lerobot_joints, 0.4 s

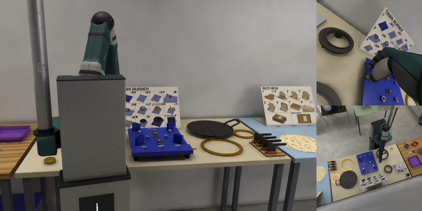R joints 29 20 144 -21 -1, 414 -181 956, -1 0 -100, 88 -48 -1, 8, tips 15 30 125, 15 63 126, 6 44 74. Torso joints 708. Base. Camera -1115 62 1464, 92 -29 -26, -29 -96 3
{"j1.pos": 29.1, "j2.pos": 20.4, "j3.pos": 143.9, "j4.pos": -20.8, "j5.pos": -0.7, "grip.pos": 8, "thumb_x.pos": 15.1, "thumb_y.pos": 30.4, "thumb_z.pos": 124.6, "index_x.pos": 15.4, "index_y.pos": 63.2, "index_z.pos": 125.8, "middle_x.pos": 6.2, "middle_y.pos": 43.7, "middle_z.pos": 74.2, "t1.pos": 708.1, "forward.pos": 0.0, "left.pos": 0.0, "turn_left.pos": 0.0}

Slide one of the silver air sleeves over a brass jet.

{"j1.pos": 14.2, "j2.pos": 22.1, "j3.pos": 140.7, "j4.pos": -19.4, "j5.pos": 0.1, "grip.pos": 9, "thumb_x.pos": 14.7, "thumb_y.pos": 30.8, "thumb_z.pos": 124.7, "index_x.pos": 15.6, "index_y.pos": 63.0, "index_z.pos": 125.4, "middle_x.pos": 6.1, "middle_y.pos": 43.7, "middle_z.pos": 74.3, "t1.pos": 708.1, "forward.pos": 0.1, "left.pos": 0.0, "turn_left.pos": 0.0}
